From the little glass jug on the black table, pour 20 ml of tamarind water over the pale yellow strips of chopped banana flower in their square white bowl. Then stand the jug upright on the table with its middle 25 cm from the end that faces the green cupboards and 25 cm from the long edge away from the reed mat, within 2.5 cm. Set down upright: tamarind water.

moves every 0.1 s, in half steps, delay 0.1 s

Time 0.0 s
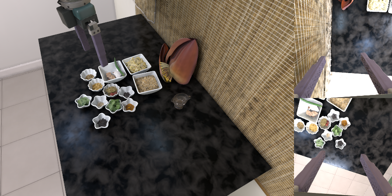C554 R463584346504600500566497425080e415524314 L502581481501600499418500443080e456535511

hold
R500504500 L500504500
R500512500e500512500 L500512500e500512500
R500522500e500524500 L500524500e500524500
R500534500e500536500 L500534500e500536500
R500544500e500542500 L500542500e500542500
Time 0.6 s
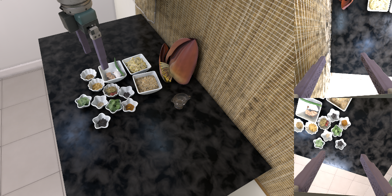C554 R463587346504600500566497425080e415527314 L502585481501600499418500443080e456537511

R500554500e499548502 L500552500e498548499
R500550500e499546502 L500552500e498546499
R500544500e500542500 L500546500e498542499
R500542500e500542500 L500542500e499540502
R500542500e500542500 L500540500e500542500
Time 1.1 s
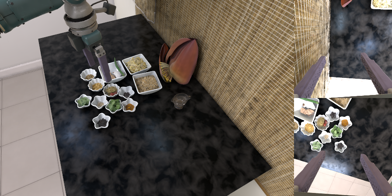C554 R463600346504600500566497425080e415539314 L502598481500600499418500443080e456549511

R500540500e500542500 L500538500e500542500
R500540500e500540500 L500540500e500540500
R500538500e500540500 L500540500e500540500
R500540500e500540500 L500542500e500540500
R500538500e500540500 L500538500e500540500
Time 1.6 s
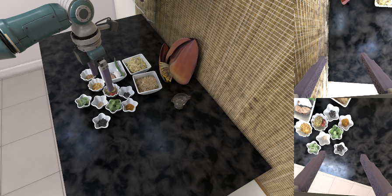C554 R463611346504600500566497425080e414550314 L502609481501600499418500443080e456560511

R500540500e500540500 L500538500e500540500
R500540500e500540500 L500538500e500540500
R500540500e500540500 L500542500e500540500
R500540500e500540500 L500542500e500540500
R500538500e501538498 L500538500e500538500
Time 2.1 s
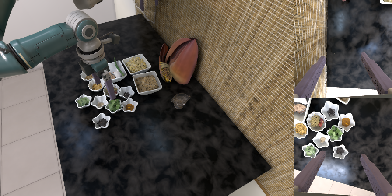C554 R463622346504600500566497425080e414561314 L502619481500600499418500443080e456571511

R500538500e501538498 L500536500e502538501
R500536500e501538498 L500534500e502540501
R500528500e501536498 L500528500e502538501
R500516500e501524498 L500518500e502524501
L500508500
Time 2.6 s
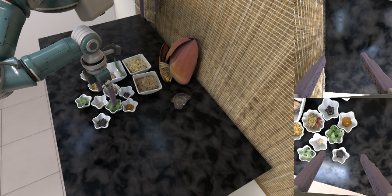C554 R463631346504600500566497425080e415571314 L502628481501600499418500443080e456581511

R500502500
hold
hold
hold
R509504504503502499492
R523508507506506496500
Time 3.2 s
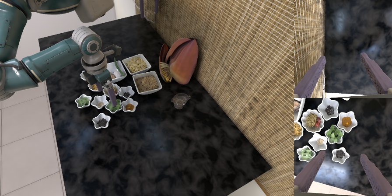C554 R463631346504600500566497425080e415572314 L502629481501600499418500443080e456582511

R543510511513510490500
R559514513516512487500
R575516518518514482500
R586516522520516478500
R590516524519516475500
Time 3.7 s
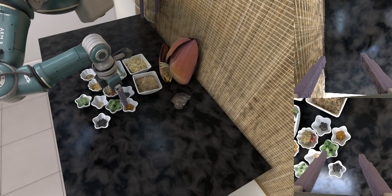C554 R475634349514598511559500419072e418579317 L502629481501600499418500443080e456582511

R593516525515516474500
R595514526513516473500
R596512524514518471500
R598512525512518470500
R600512525512516470500
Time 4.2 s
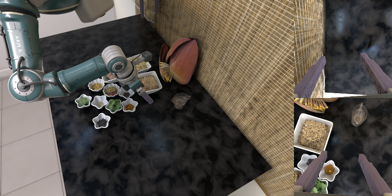C554 R500638355538590521546501411072e425590325 L502629481501600499418500443080e456582511

R592512522511514474500
R579510519509512478500
R553506513507510483500
R532504507505506489500
R514502502
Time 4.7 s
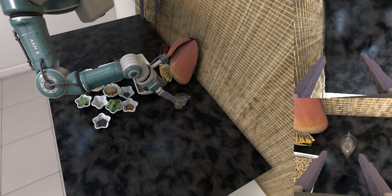C554 R522641360558578522535500407072e433598335 L502629481501600499418500443080e456582511

R506500500
hold
hold
R509510499
R520522499
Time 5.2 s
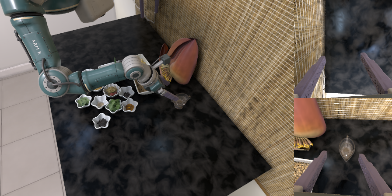C554 R524641361560577522534500406072e433598336 L502629481501600499418500443080e456582511

R532534500
R538546502
R543550507
R541548510
R534542512
